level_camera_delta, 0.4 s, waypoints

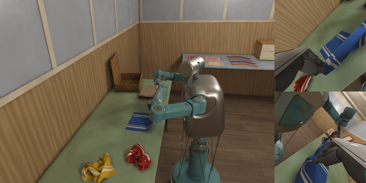R 160 840 1637, -9 98 -16, -4 -16 -99, 0, tips 10 46 123, 20 38 120, 5 57 128. L 105 841 1403, 17 99 -3, 96 -17 -22, 0, tips 17 -38 125, 22 -51 126, 5 -43 123. Base. Camera 1040, -1 43 90, 100 3 0

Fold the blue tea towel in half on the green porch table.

R491506502t511534480i499488492m500478489 L491507502499500498500t503460478i495529485m500509493 B500500500
